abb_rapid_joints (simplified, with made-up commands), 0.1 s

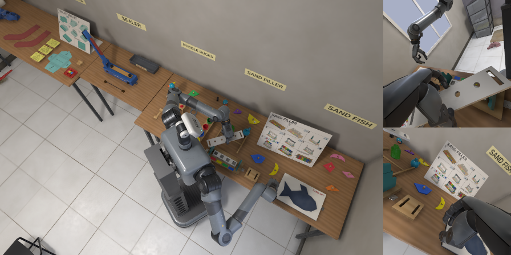R joints -23 52 2 126 52 -56 -3, 434 -357 151, -1 0 -100, 92 39 -1, 22, tips 17 27 123, 25 66 125, 6 66 125, -13 40 67. L joints 27 59 -47 131 79 -63 -35, 384 67 179, -1 0 -100, 12 99 0, 29, tips 16 -15 112, 27 -77 112, 6 -44 66, -13 -42 58. Torso joints 757. Base. Camera -134 -493 1798, 20 42 -89, 86 -50 -5
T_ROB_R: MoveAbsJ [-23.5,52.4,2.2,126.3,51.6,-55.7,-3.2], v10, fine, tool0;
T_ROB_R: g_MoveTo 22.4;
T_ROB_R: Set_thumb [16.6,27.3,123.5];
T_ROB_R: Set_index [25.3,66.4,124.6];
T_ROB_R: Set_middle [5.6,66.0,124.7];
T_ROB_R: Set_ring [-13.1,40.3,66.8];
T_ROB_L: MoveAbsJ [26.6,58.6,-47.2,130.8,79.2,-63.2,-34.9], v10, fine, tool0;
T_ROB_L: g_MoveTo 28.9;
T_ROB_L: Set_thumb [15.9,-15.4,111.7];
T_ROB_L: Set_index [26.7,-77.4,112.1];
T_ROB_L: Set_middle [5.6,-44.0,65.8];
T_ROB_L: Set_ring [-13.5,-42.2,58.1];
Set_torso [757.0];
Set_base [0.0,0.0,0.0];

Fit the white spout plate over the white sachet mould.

T_ROB_R: MoveAbsJ [-23.5,52.4,2.3,126.2,51.7,-55.7,-3.3], v10, fine, tool0;
T_ROB_R: Set_thumb [16.6,27.5,123.5];
T_ROB_R: Set_index [25.4,66.4,124.6];
T_ROB_R: Set_middle [5.6,66.1,124.7];
T_ROB_R: Set_ring [-13.3,40.2,66.9];
T_ROB_L: MoveAbsJ [33.3,52.5,-51.3,127.7,85.2,-70.6,-45.4], v300, fine, tool0;
T_ROB_L: g_MoveTo 14.2;
T_ROB_L: Set_thumb [20.9,-41.3,103.7];
T_ROB_L: Set_index [24.7,-53.4,102.1];
T_ROB_L: Set_middle [5.6,-45.0,64.8];
T_ROB_L: Set_ring [-13.4,-42.6,57.7];
